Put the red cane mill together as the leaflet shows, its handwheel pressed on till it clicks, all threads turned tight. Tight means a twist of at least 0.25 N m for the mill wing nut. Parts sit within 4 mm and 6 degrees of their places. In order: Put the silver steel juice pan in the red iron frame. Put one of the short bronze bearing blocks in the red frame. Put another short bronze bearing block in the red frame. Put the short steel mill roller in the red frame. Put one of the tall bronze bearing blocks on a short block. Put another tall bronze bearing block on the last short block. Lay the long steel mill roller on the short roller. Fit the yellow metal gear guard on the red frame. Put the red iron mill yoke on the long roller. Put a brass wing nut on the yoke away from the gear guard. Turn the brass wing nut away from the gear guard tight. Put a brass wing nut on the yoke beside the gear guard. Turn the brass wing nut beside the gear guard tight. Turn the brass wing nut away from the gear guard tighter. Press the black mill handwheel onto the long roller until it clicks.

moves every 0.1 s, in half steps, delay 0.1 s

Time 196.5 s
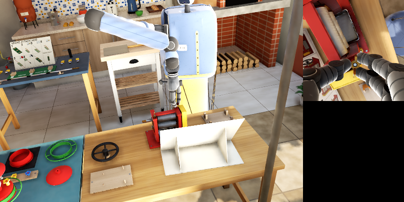C532 R513716571501600500539500592007t500484676i515514677m485514678e416587598

Rt500498500i500502500m500502500
Rt500497500i500503500m500503500
Rt500496500i500504500m500504500
Rt500490500i500510500m500512500
Rt500490500i500510501
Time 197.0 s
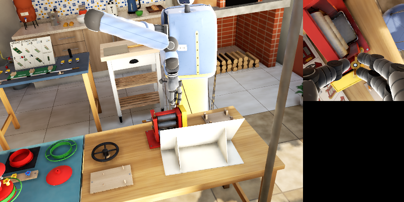C532 R513716571501600500541500591015t500480677i515518678m485518678e416587598

hold
hold
Ri500502500
hold
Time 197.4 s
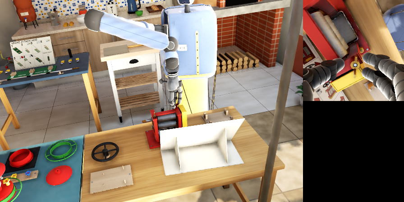C532 R513716571501600500541500591034t500471677i515527678m485528678e416587598

hold
R505494509501498502500
R508490516
R497490529499500503500
R486494539498504501500
R491498548500504500500e480500515
